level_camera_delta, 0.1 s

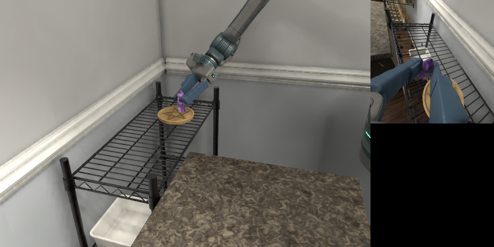R -33 421 1032, -65 58 -49, -61 -1 80, 23. Camera 526, -1 45 89, 100 3 0

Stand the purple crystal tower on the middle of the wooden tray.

R486507548500508500477
